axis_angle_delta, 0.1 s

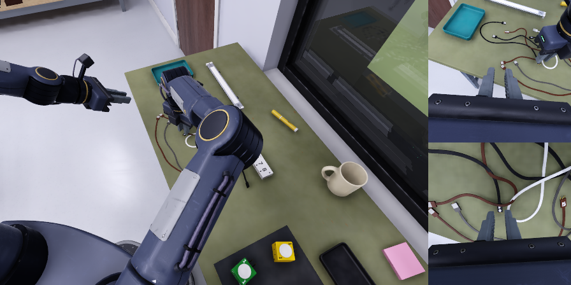R 587 -48 35, 0 0 -100, -23 -97 0, 17. L 559 132 155, 65 -36 -67, -49 -87 0, 17. Camera 164 -292 702, 52 16 -84, 33 -94 3

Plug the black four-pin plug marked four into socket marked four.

right position: -0.4 0.0 -1.5; rotation: 0.53 -0.29 0.80 0.1; gripper: 1.4
left position: 0.0 0.0 0.0
